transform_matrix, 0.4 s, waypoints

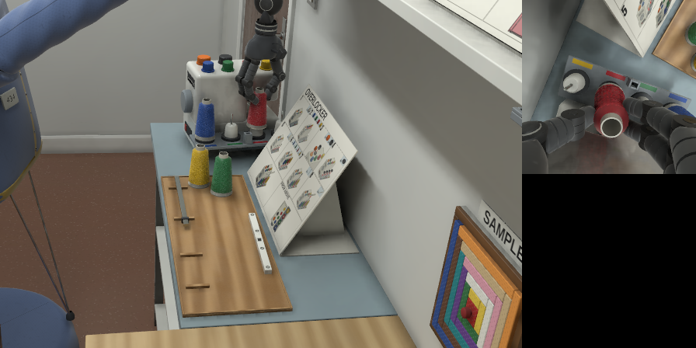R 781 179 194, -1 0 -100, -80 -60 1, 31, tips 0 -27 175, 15 26 177, -15 27 177. Base. Camera 786 -1751 905, 1 90 -45, 100 3 8
matrix: 0.602 -0.799 -0.009 0.781 -0.799 -0.602 0.001 0.179 -0.006 0.007 -1.000 0.194; gripper: 0.031; thumb: 0.000 -0.027 0.175; index: 0.015 0.026 0.177; middle: -0.015 0.027 0.177
base: 0.000 0.000 0.000

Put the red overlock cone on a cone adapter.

matrix: 0.601 -0.799 -0.008 0.781 -0.799 -0.601 0.002 0.179 -0.006 0.006 -1.000 0.169; gripper: 0.016; thumb: 0.000 -0.010 0.169; index: 0.015 0.014 0.174; middle: -0.015 0.013 0.173
